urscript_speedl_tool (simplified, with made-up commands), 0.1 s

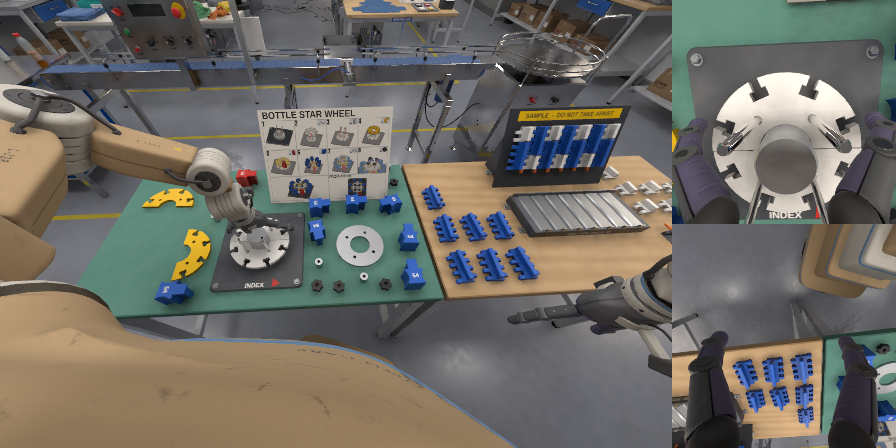R 413 450 90, 0 100 0, -99 0 12, 126, tips 0 -74 146, 0 74 147. L -234 581 388, -2 95 32, 100 1 6, 126, tips 0 95 132, 0 -93 134. Base. Head 17 54. Camera 621, 0 82 58, 100 0 0

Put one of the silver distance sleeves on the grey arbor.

right: speedl(in_tool([0.000, 0.000, 0.000, 0.00, 0.00, 0.00]), a=5)
right: rq_move(0)
right: set_thumb([0.000, 0.000, 0.000])
right: set_index([0.000, 0.000, 0.000])
left: speedl(in_tool([0.032, 0.000, -0.091, 0.00, 0.00, 0.00]), a=5)
left: rq_move(0)
left: set_thumb([0.000, 0.000, 0.000])
left: set_index([0.000, 0.000, 0.000])
set_base([0.000, 0.000, 0.00])
set_head([0.00, 0.00])
